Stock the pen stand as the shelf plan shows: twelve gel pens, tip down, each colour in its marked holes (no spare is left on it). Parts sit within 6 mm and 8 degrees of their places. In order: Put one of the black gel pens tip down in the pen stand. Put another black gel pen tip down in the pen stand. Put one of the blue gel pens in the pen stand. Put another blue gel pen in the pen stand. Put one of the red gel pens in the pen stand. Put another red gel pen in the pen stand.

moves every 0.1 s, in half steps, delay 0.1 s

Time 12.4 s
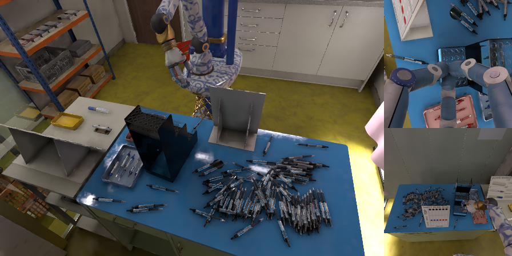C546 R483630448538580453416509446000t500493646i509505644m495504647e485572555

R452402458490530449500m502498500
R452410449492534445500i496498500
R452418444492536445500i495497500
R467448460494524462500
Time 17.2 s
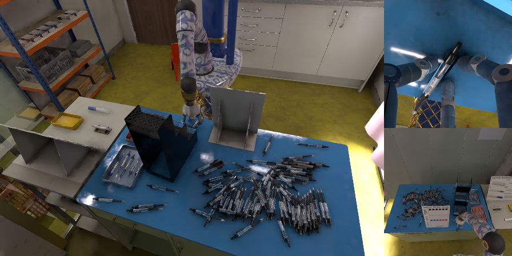C546 R488707461500600500414500552028t500478646i519511646m481511646e487588520

Rt500504500i496498500m503498500
hold
Rt500505500
Rt500505500i496498500m503498500
Ri497498500m503498500
Rt500505500i496498500
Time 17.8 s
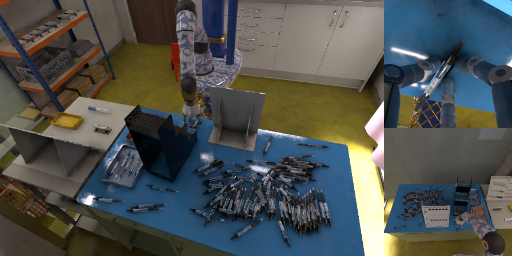C546 R488707460501600500414501552019t500482647i514509646m484509646e487588520

Rt500505500i496497500m503498501
Rt500500499i496497500m503498501
Rt500499499i496497500m504498500
Ri495496500m505497500
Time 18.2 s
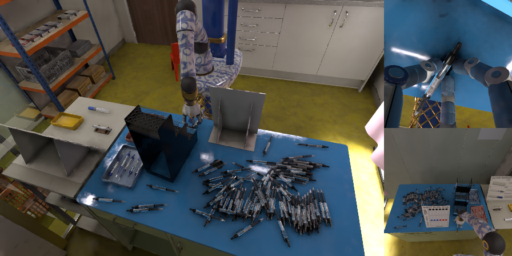C546 R488707460501600500414501552015t500483647i512507647m487507647e487588520

Rt500501500i495497500m505498500
Rt500501500i495497500m504498500
Rt500501500i494497500m505498500
Ri494497499m505497499
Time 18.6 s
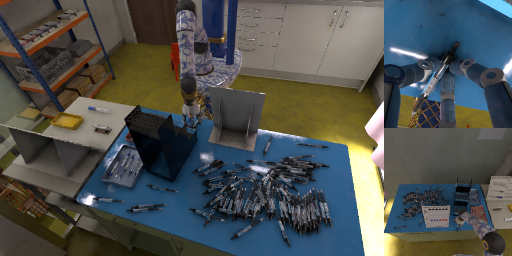C546 R487707460500600500414500552011t500481647i509505647m491505647e487588520

Rm505497499
Rt500505498i495497497m503498498
Rt500508497i492495495m506496496
hold
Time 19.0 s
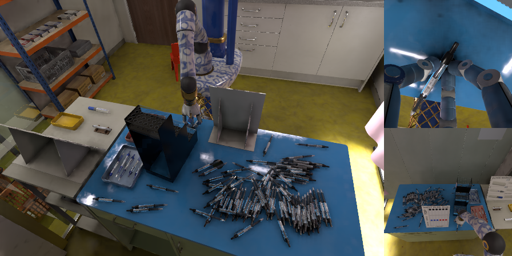C546 R487707460500600499414500552008t500481647i507504647m494504647e487588520

R503504503i492495495m506496496
R503492503
R503472503
R501444501
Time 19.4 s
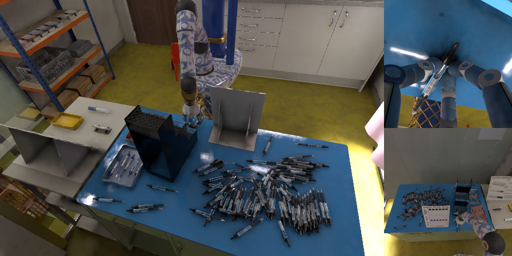C546 R488706461500600500414500552007t500482647i507505647m494505647e488587522

R500442500
R500466500
hold
hold
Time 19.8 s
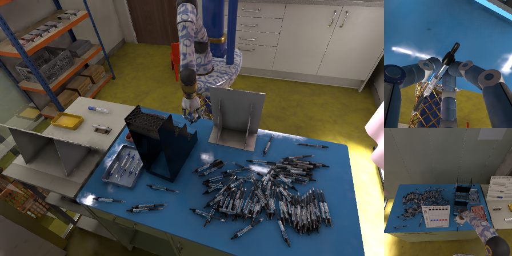C546 R488697461500600500414500552007t500482647i507505647m494505647e488584526

hold
R497474491496500498500
R495444483492500497500
R489418474485500495500
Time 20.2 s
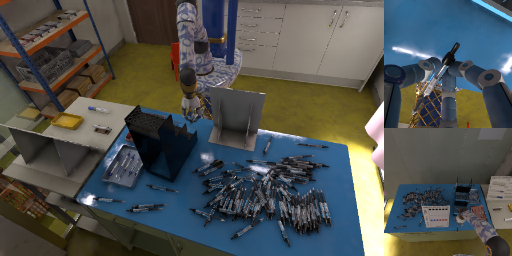C546 R487693459501600498414502552007t500482647i507505647m494505647e488582528

R485400464479500492500
R483392461472498491500
R481394466466496491500
R481394471463492491500
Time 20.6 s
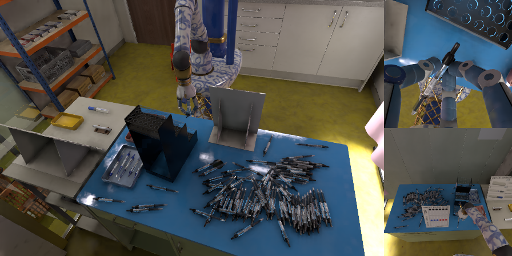C546 R484672451506598481414515550007t500482647i507505647m494505647e488576540

R479396475462490492500
R478398480461488493500
R478398482460486496500
R476398481460484499500
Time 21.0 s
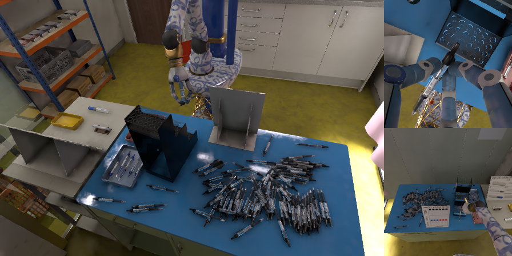C546 R480649445514588455412532536007t500482647i507505647m494505647e490572552

R475400482459484500500
R472400482458482502500
R472400482456484503500
R471404478457484505500
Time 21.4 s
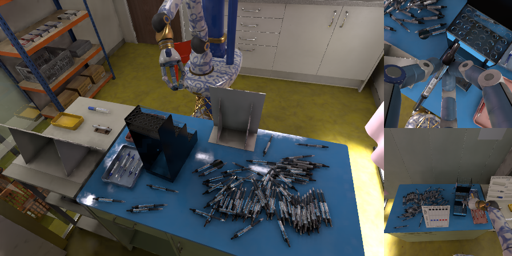C546 R475627441520571433409539514007t500482647i507505647m494505647e492570559

R468410475456484506500
R465416469453484506500
R465422467452486507500
R466428458452486507500
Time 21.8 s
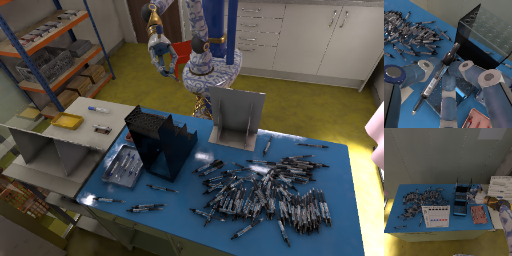C546 R469607434526547416407536491007t500482647i507505647m494505647e490570559

R463438450452488510500e448512475
R458448435450490511500e433522462
R457456423452490513500
R459474404457492516500
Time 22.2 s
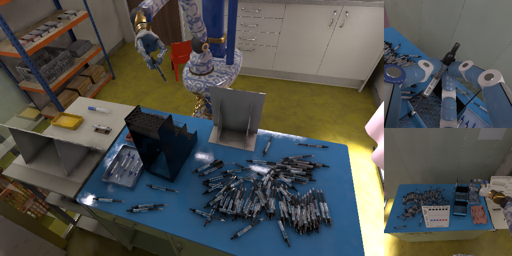C546 R460593422531518407406521473007t500482647i507505647m494505647e477575551

R460492391466494516500
R470508390476496512500
R480522400484500510500
R492526425493502507500
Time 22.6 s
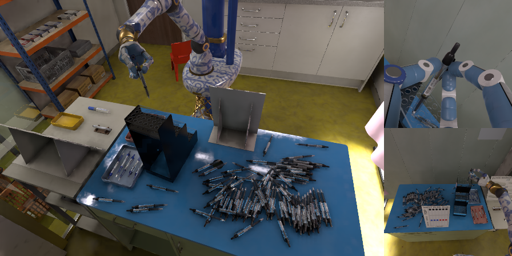C546 R453591401534502406406505466007t500482647i507505647m494505647e463589532

R500526448
R504518472
hold
R501500499
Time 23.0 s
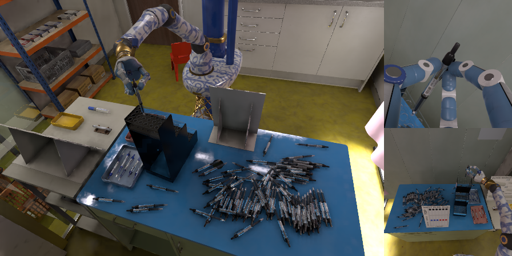C546 R452595391534501406406502466007t500482647i507505647m494505647e462594526

hold
R502502496
R503510486499500501500
R506516478500500503500
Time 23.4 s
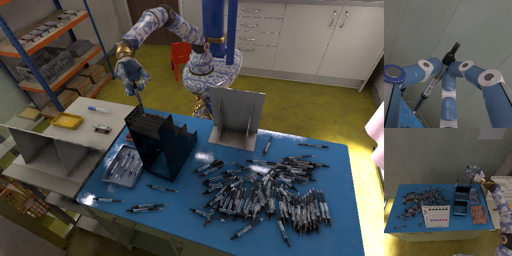C546 R452595391533500406406502467007t500482647i507505647m494505647e462595525

R505518479
R503516489
R502516496
R499516499
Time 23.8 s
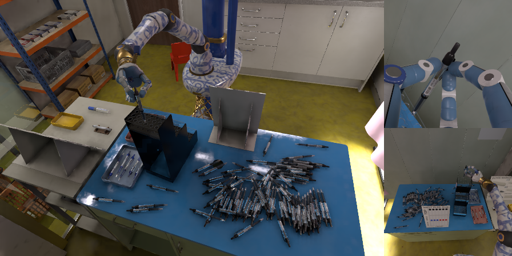C546 R453599387534501406406501466007t500482647i507505647m494505647e461597522

R499520501
R500528500
R500532500
R497532500
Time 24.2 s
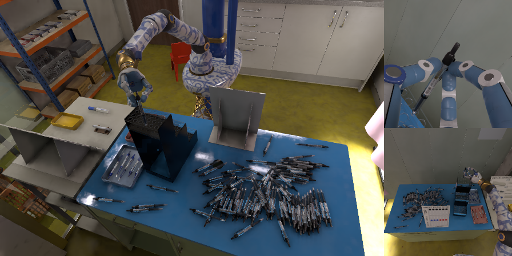C546 R453604387533501406406501467007t500482647i507505647m494505647e460598523

R499528501
R500522500503498500500
R500514500
R500508500
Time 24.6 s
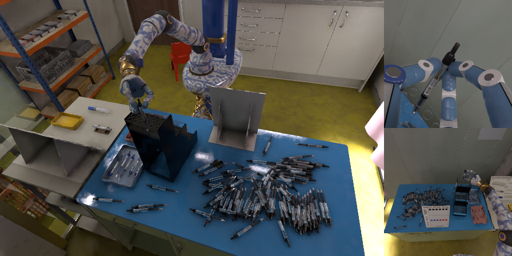C546 R453610387534502406406501466007t500482647i507505647m494505647e459599523

hold
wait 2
Rt500506498i494495496m505496497
R500500500t500502499i501499498m498500499
Rt500498500i509504500m490504500
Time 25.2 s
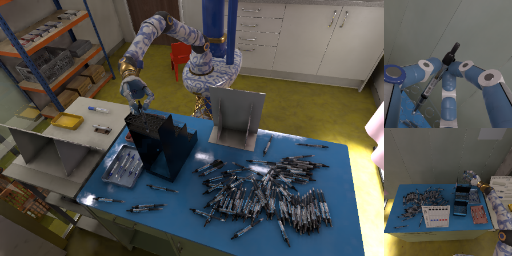C546 R453610387534502406406501466007t500482647i507506647m494505647e459599523

Rt500496500i512505500m488505500
Ri513505500m488505501
Ri507503500m493503500
Rm497501500
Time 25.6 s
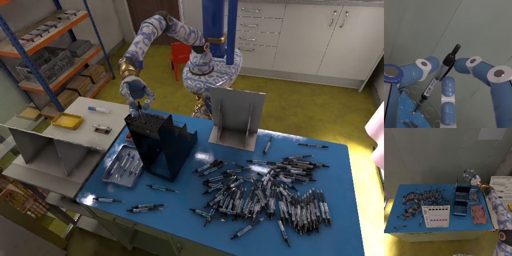C546 R453610387534502406406501466025t500479647i518510646m483510647e459599523

hold
R497496506i499500500
R495488515
R492480527
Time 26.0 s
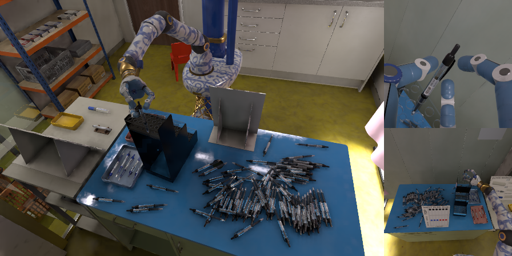C546 R453609388534502406406501466027t500478647i519511646m481510646e459598524

R488476536
R490470551
R494468572
R506478582
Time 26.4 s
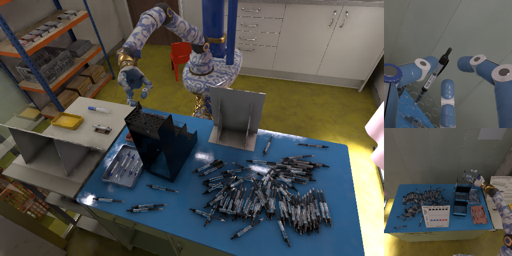C546 R451604399534502406406501466027t500478647i518511646m481510646e460590533

R523496580500500500500
R528508564
R521506549
R511502531
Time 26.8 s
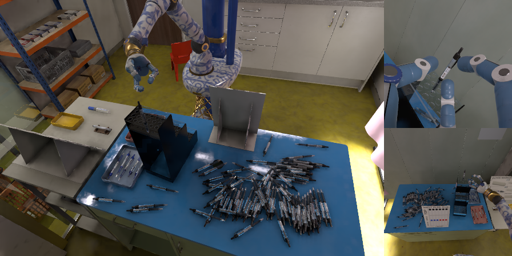C546 R455603413533501406406501467027t500478647i518511646m481510646e466581545

hold
hold
hold
B500501500
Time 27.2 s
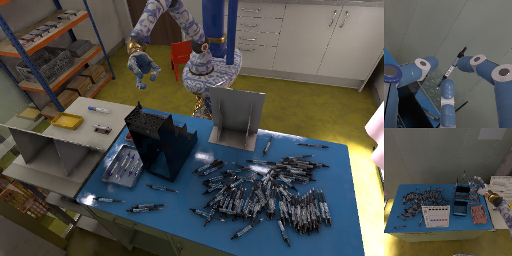C546 R456603415534501406406501466027t500478647i518511646m481510646e466580546

R501500501 B501506500
B502512500
B503518500
B504524500
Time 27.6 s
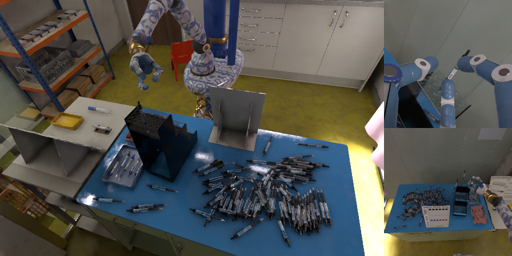C546 R460603413534501406406501466027t500478647i518511646m481510646e471580544

B505530500
B506535500
B507541500
B507546500
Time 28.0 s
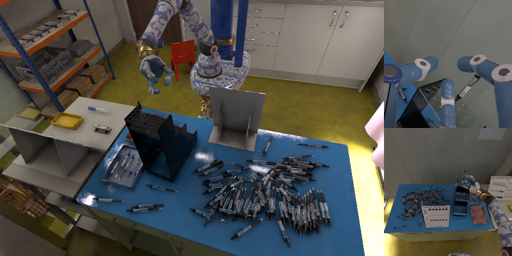C546 R472603405534501406406501466027t500478647i518511646m481510646e483580536

R501500499 B508551500
B509554500
B510558500
B510561500
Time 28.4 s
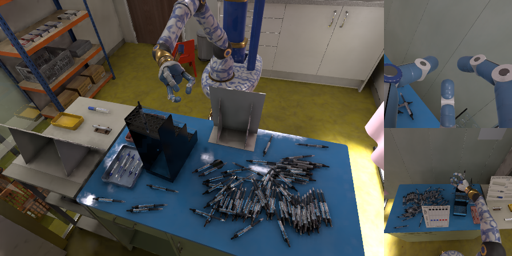C546 R492603392534502406406501466027t500478647i518511646m481510646e502580523

B510563500
B510565500
B511566500
B511566500
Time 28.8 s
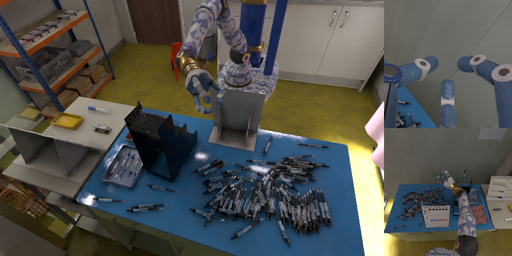C546 R515603377534502406406501466027t500478647i518511646m481510646e526580508

B511566500
B511565500
B510564499
B510562500
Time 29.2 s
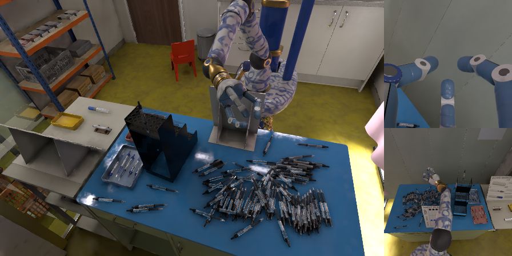C546 R539604361534502406406501466027t500478647i518511646m481510646e550580493

B510560500
B509556500
B508552500
B508548500
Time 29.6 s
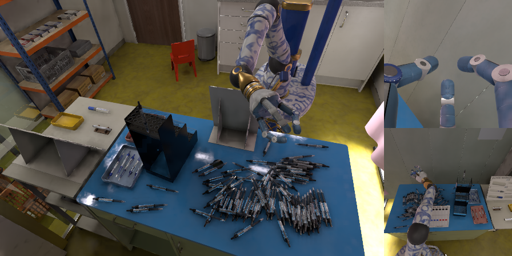C546 R560603348534502406406501466027t500478647i518511646m481510646e570580479

B507543500
B506538500
B506533500
B505528500
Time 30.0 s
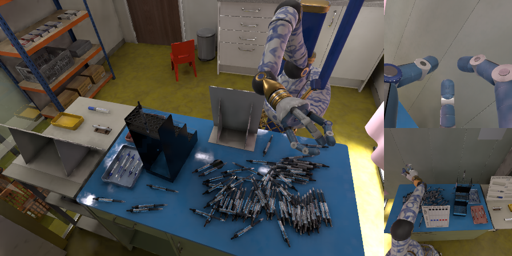C546 R574603339534502406406501466027t500478647i518511646m481510646e585580470

B504521500
B502515500
B501509500
hold
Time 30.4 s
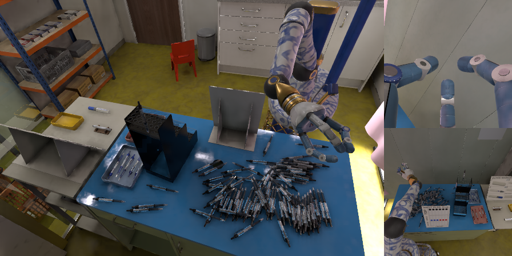C546 R580603335534502406406501466027t500478647i518511646m481510646e591580466

hold
hold
hold
hold
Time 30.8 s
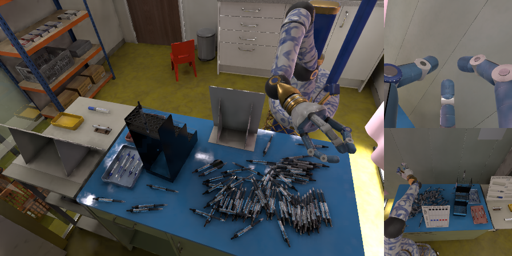C546 R580603335534502406406501466027t500478647i518511646m481510646e591580466

hold
R504518518506498497500
R509540538514496495500
R510560554526494492500
R511574558538492491500
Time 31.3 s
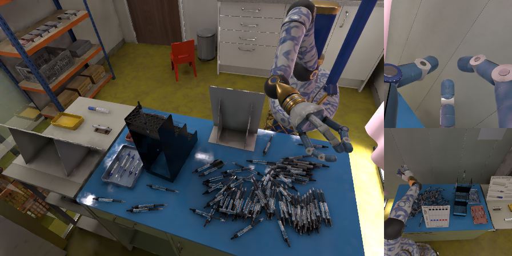C546 R581609340536507407407506465027t500478647i518511646m481510646e593578469

R511578558547490494500
R506572555550492497500
R503568555550496500500
R501568557551498501500
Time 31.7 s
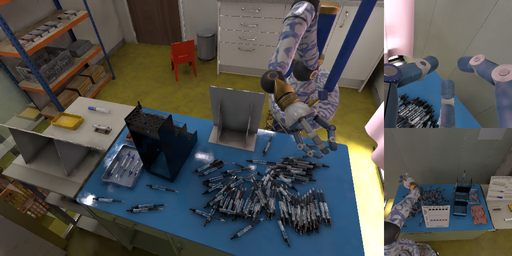C546 R583626353541534416409521464027t500478647i518511646m481510646e597576472

R497568558549502505500
R496572559548506507500
R496572562549510508500
R493572565548514510500
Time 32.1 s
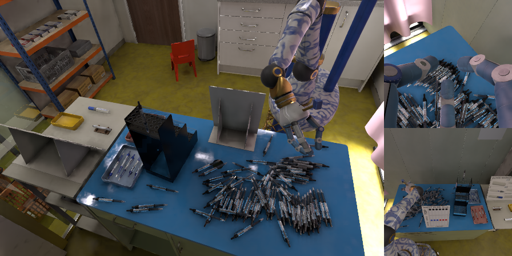C546 R583642366537562431407529476027t500478647i518511646m481510646e602574473

R490572565545518510500
R488572566545522510500
R487572565545526512500
R487574565544528514500
